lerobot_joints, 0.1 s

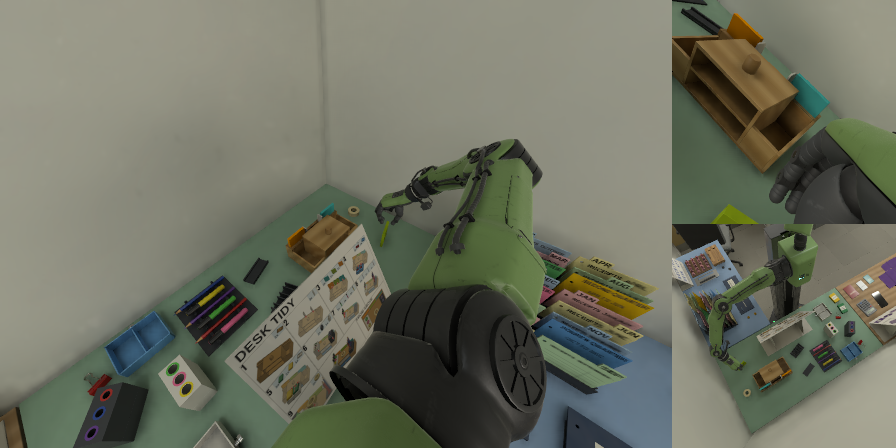R joints -54 95 59 43 79, 348 -632 114, 0 0 -100, 94 34 0, 24, tips 15 27 125, 24 66 125, 6 66 125, -10 41 66. Torso joints 728. Base. Head -49 46. Camera 103 -61 705, 46 -52 -72, -75 -66 0
{"j1.pos": -53.9, "j2.pos": 94.8, "j3.pos": 58.6, "j4.pos": 43.0, "j5.pos": 78.8, "grip.pos": 25, "thumb_x.pos": 15.2, "thumb_y.pos": 27.4, "thumb_z.pos": 124.5, "index_x.pos": 23.7, "index_y.pos": 66.2, "index_z.pos": 125.3, "middle_x.pos": 6.2, "middle_y.pos": 66.4, "middle_z.pos": 125.0, "ring_x.pos": -9.9, "ring_y.pos": 40.5, "ring_z.pos": 66.2, "t1.pos": 727.9, "forward.pos": 0.0, "left.pos": 0.0, "turn_left.pos": 0.0, "pan.pos": -48.8, "tilt.pos": 45.9}

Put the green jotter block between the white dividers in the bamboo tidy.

{"j1.pos": -53.9, "j2.pos": 94.7, "j3.pos": 58.7, "j4.pos": 42.9, "j5.pos": 78.7, "grip.pos": 25, "thumb_x.pos": 15.3, "thumb_y.pos": 27.4, "thumb_z.pos": 124.5, "index_x.pos": 23.7, "index_y.pos": 66.3, "index_z.pos": 125.3, "middle_x.pos": 6.2, "middle_y.pos": 66.5, "middle_z.pos": 124.9, "ring_x.pos": -9.9, "ring_y.pos": 39.7, "ring_z.pos": 66.9, "t1.pos": 718.3, "forward.pos": 0.0, "left.pos": 0.0, "turn_left.pos": 0.0, "pan.pos": -48.7, "tilt.pos": 45.9}
